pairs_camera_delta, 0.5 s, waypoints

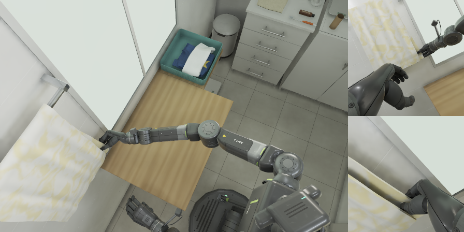R -345 149 1178, -73 67 -13, -67 -67 32, 0, tips 16 38 126, 23 53 126, 4 51 127, -13 47 122, -28 49 110. L -162 387 1152, -43 -21 88, 70 54 47, 49, tips 15 -15 124, 21 -79 125, 4 -79 126, -13 -80 122, -27 -81 109. Base. Camera 1405, -4 -39 -92

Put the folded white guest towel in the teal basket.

R: position x=+2 y=-3 z=+2 thumb thumb_x=+3 thumb_y=+38 thumb_z=-19 index index_x=-4 index_y=-21 index_z=-9 middle middle_x=+1 middle_y=-12 middle_z=-7 ring ring_x=+0 ring_y=+1 ring_z=+0 little little_x=+0 little_y=+0 little_z=+0 | L: position x=+0 y=+0 z=+0 rotation rx=+0.0 ry=-0.1 rz=+0.0 grip=+1 thumb thumb_x=+0 thumb_y=+0 thumb_z=+0 index index_x=+0 index_y=+0 index_z=+0 middle middle_x=+0 middle_y=+0 middle_z=+0 ring ring_x=+0 ring_y=+1 ring_z=+0 little little_x=+0 little_y=+0 little_z=+0 | base forward=+0 left=+0 turn_left=+0.0
